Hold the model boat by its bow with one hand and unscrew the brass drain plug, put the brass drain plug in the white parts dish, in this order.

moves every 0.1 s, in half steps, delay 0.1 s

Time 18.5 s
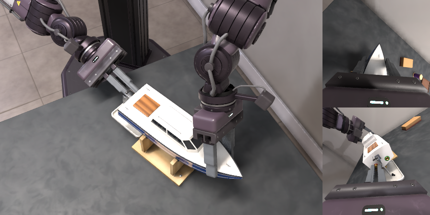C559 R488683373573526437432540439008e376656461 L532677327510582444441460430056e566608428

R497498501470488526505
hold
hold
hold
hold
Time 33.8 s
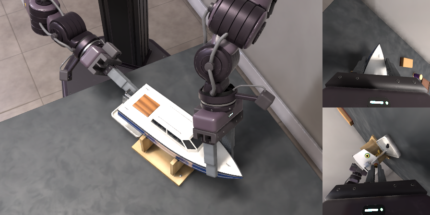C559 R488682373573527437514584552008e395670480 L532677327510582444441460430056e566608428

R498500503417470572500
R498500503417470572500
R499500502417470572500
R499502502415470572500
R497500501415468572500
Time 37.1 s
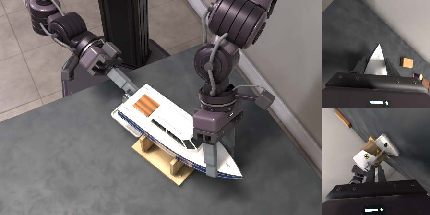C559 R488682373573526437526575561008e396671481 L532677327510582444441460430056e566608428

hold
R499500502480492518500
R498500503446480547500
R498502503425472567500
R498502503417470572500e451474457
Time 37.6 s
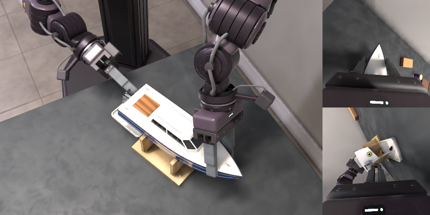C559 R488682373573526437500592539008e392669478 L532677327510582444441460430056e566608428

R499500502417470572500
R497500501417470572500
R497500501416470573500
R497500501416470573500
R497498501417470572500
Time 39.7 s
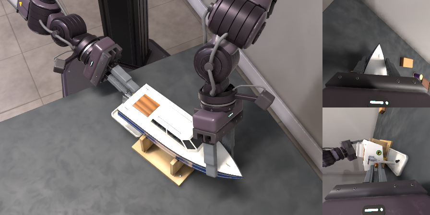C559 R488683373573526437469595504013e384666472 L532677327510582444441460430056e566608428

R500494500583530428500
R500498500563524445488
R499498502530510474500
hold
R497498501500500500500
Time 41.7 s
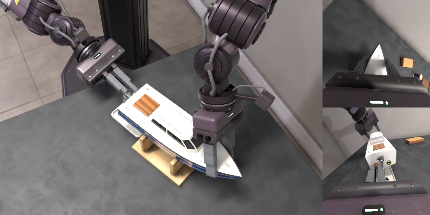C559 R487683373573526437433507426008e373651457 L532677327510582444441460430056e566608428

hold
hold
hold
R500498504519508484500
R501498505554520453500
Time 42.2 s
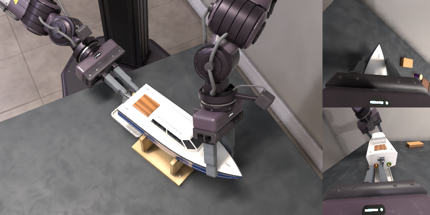C559 R487683373573526437434503425014e373650457 L532677327510582444441460430056e566608428

R501496505575528433500
R502496504583530428500
R501496503583530428500
R499498502583530428500e543542545
R501496503584530427500
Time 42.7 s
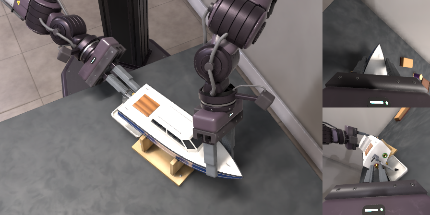C559 R488683373573527437446579470014e379661467 L532677327510582444441460430056e566608428

R501494503583530428500
R499494502583530428500
R497494501583530428500
R497498501563524445487
R499498502530512474500
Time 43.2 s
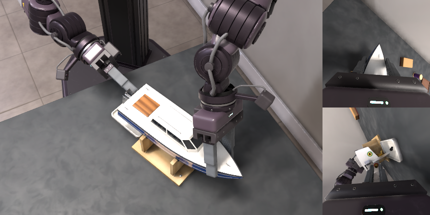C559 R488682373573527437518581556014e395671481 L532677327510582444441460430056e566608428

hold
hold
hold
hold
R499498502481492516500
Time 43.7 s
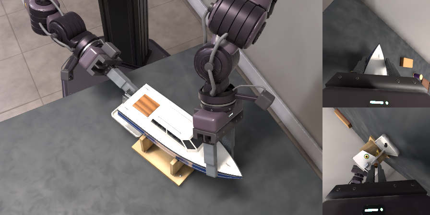C559 R488682373573527437525575561008e396671481 L532677327510582444441460430056e566608428

R500500504446480547500
R500500504423472566500
R498500503416470571500e452474460
R498500503417470572500
R498500503416470573500
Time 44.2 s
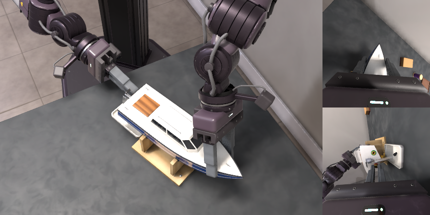C559 R488682373573526437478596515008e386667474 L532677327510582444441460430056e566608428

R497500501416470573500
R497500501417468572500
R497500501417468572500
R497500501417470572500
R497498501437476555500
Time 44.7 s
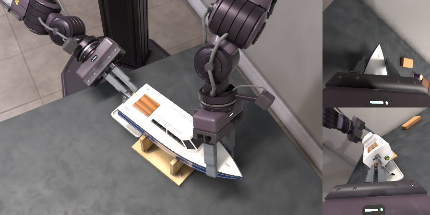C559 R487683373573527437432541439008e375655461 L532677327510582444441460430056e566608428

R497498501470488526500
hold
hold
hold
R501498503500500500510
R501498503498500499505
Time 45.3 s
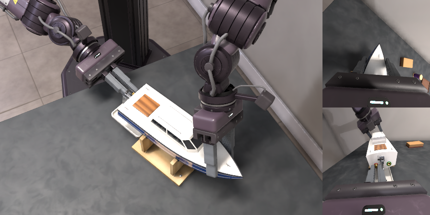C559 R487683373573527437434503425008e372650457 L532677327510582444441460430056e566608428

hold
R499498502500500500500
R498498503519508484500
R500498504554520453500
R501498505577528434500
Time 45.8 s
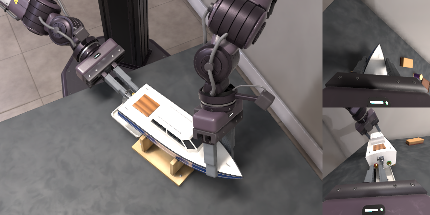C559 R487683373573526437432519429013e373652458 L532677327510582444441460430056e566608428

R502496504583530428500
R502494504583530428500
R501496503583530428500
R499496502584530427500e549540546
R499496502583530428500
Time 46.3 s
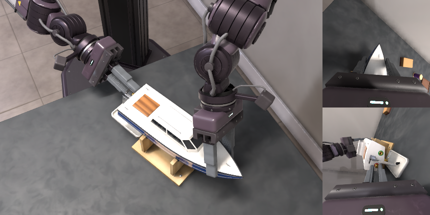C559 R488682373573527437469595504013e384665472 L532677327510582444441460430056e566608428

R499496502583530428500
R499494502581530427500
R499496502563524445487
R499498502530512474500
hold
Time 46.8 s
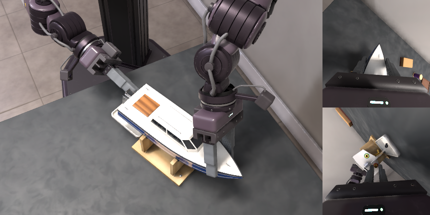C559 R488682373573526437524576560013e395671481 L532677327510582444441460430056e566608428

hold
hold
hold
R501498503481492516500
R500500504446480547500
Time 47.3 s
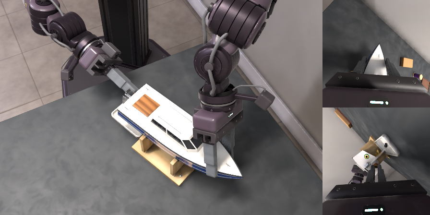C559 R488682373573526437524577559008e396671481 L532677327510582444441460430056e566608428

R500500504425472567500
R498500503417470572500
R499500502416470573500
R499500502416470573500
R499500502417470572500e466464456
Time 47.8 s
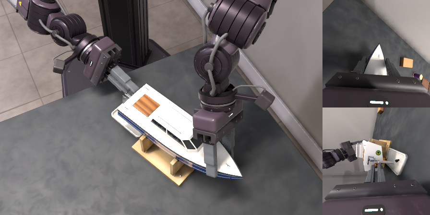C559 R488683373573527437458590489008e382665471 L532677327510582444441460430056e566608428

R497500501417470572500
R497500501417468572500
R496498500417468572500
R497498501436476557510
R499498502470490526505
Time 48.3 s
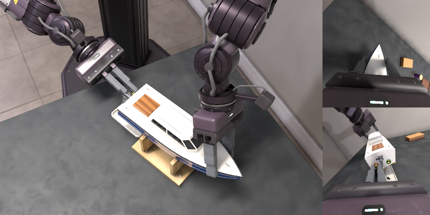C559 R487683373573527437433513427008e373653459 L532677327510582444441460430056e566608428

R499500502492498505500
hold
R500500504519508484500
R501498505554520453500
R501496505578526432500
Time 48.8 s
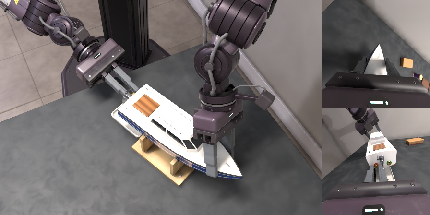C559 R487683373573526437432518429013e373652458 L532677327510582444441460430056e566608428

R501496505583530428500
R501496503583530428500
R501496503584530427500
R499494502584530427500
R499494502583530428500e555534545
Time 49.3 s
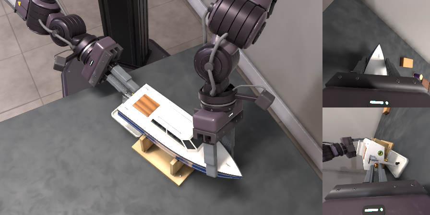C559 R488683373573526437463593496013e381663469 L532677327510582444441460430056e566608428

R499496502583530428500
R499496502583530428500
R499496502563524445488
R499498502529512475500
R497498501506502494500
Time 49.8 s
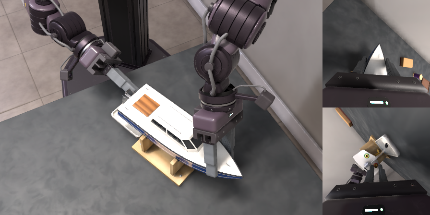C559 R488682373573526437524576560013e395671481 L532677327510582444441460430056e566608428

hold
R499498502
hold
R501498503480494518500
R501500503446482547500
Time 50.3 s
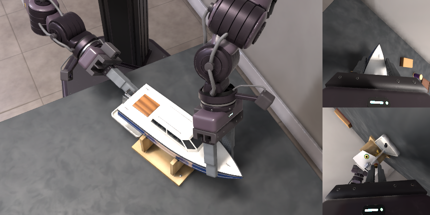C559 R488682373573526437523577559008e396671481 L532677327510582444441460430056e566608428

R500500504423472566500
R498500503417468572500
R499500502417470572500
R499500502417470572500
R499500502417470572500
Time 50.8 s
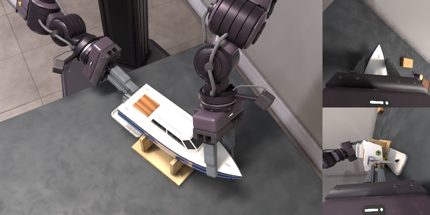C559 R488683373573526437458590489008e382665471 L532677327510582444441460430056e566608428

R499500502417470572500
R497500501416470573500e476458458
R497500501416468573500
R497500501437476555510
R499498502471490525505
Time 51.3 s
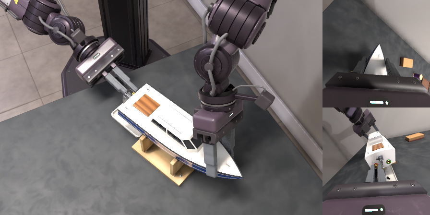C559 R487683373573526437433512427008e373653459 L532677327510582444441460430056e566608428

R499498502494498506500
hold
hold
hold
R500498504519506484500
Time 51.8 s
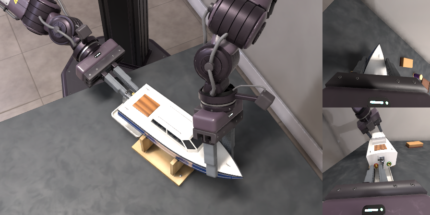C559 R487683373573527437434503425013e373651457 L532677327510582444441460430056e566608428

R500498504551518454500
R501498505575528433500
R501498505584530427500
R502494504584530427500
R501496503583530428500
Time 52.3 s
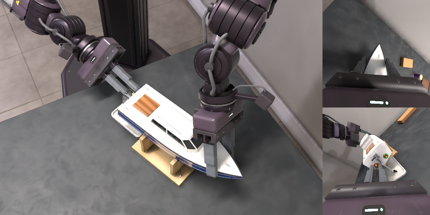C559 R488683373573526437442572462013e377659465 L532677327510582444441460430056e566608428

R499496502583530428500
R499496502583530428500
R499494502583530428500
R499494502583530428500e564526541
R499496502563524445487
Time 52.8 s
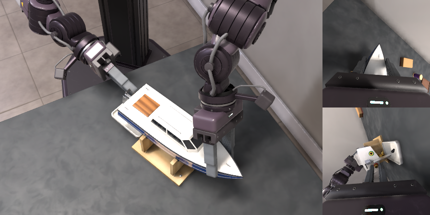C559 R488682373573526437505590544013e389668477 L532677327510582444441460430056e566608428

R499498502530512474500
hold
hold
hold
hold
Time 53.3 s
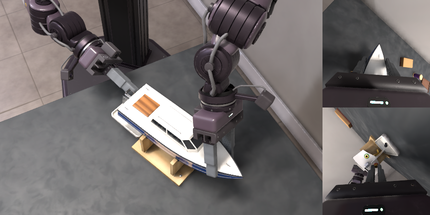C559 R488682373573526437525576560008e396671482 L532677327510582444441460430056e566608428

R498500503481492516500
R498500503446480547500
R498502503423472566500
R498500503417470572500
R499500502416470573500
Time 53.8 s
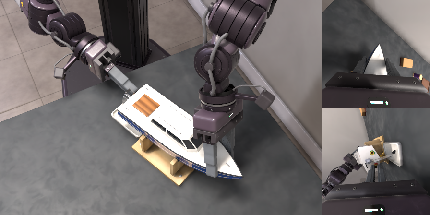C559 R488682373573526437485596523008e388668476 L532677327510582444441460430056e566608428

R499500502416470573500
R499500502417470572500
R497500501417470572500
R497500501416470571500
R497498501417470572500
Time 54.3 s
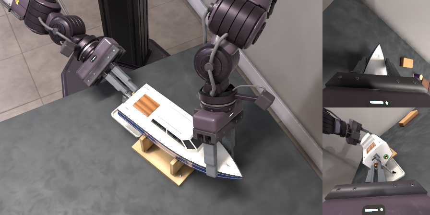C559 R487683373573527437434550444008e376658463 L532677327510582444441460430056e566608428

R497498501437476555500
R497498501470488526500
hold
hold
hold
R497496505
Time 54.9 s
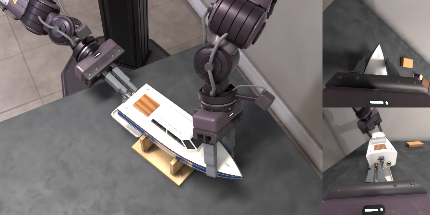C559 R487683373573527437434503425008e372650456 L532677327510582444441460430056e566608428

R495496509
hold
R497498505
hold
hold
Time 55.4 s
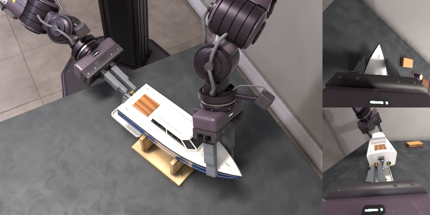C559 R486683374573527437434503425008e371650457 L532677327510582444441460430056e566608428

hold
Re501486487
Re497466470
Re496454460
R499498502e500450458
Re505450461
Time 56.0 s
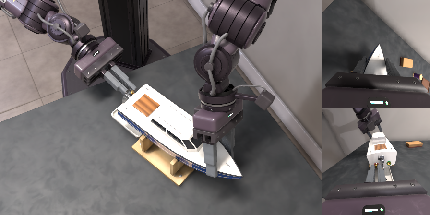C559 R486683374573527437434503425008e370644452 L532677327510582444441460430056e566608428

Re508450463
R497496505e508452467
R489494510e498470485
R481492516500502500500e486486501
R471492525504506500500
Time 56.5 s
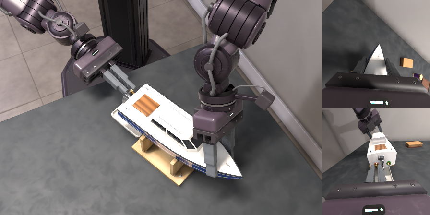C559 R485682374573527437434503425008e370631444 L532677327510582444441460430056e566608428

R472490527511514497500
R479496520523528497500
R490504513533540496500
R498504508537544497500
R499506506537544497500
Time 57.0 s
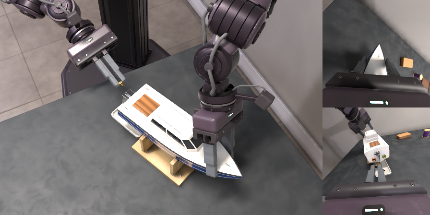C559 R479682379560537429420516442008e366633447 L532677327510582444441460430056e566608428

R498508503537544497500
R501508505537546497500
R504508505537546497500
R504510505537546497500
R504512505537544497500
